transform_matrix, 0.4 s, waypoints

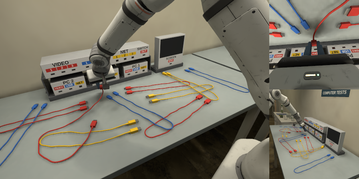R 724 101 56, 51 -15 -84, 28 96 0, 18. Camera 141 381 412, 65 -55 -53, -67 -74 -5
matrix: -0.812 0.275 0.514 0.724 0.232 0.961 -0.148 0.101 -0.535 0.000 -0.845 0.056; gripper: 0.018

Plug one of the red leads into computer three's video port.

matrix: -0.811 0.275 0.517 0.735 0.232 0.961 -0.148 0.098 -0.537 0.000 -0.843 0.055; gripper: 0.000
